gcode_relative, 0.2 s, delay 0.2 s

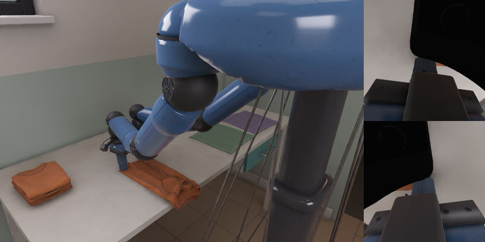R 598 -67 816, -14 0 -99, 99 3 -14, 3. L 594 53 816, -14 0 -99, -99 -3 14, 4. Base. Camera -268 624 1484, 61 -68 -40, -74 -68 2

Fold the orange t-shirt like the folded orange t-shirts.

T1 G91 G1 X-1.3 Y-0.1 Z6.2 A0.1 B-0.6 C-0.2 S4.6
T2 G91 G1 X-0.9 Y0.2 Z6.3 A-0.4 B-0.6 C-0.7 S4.7
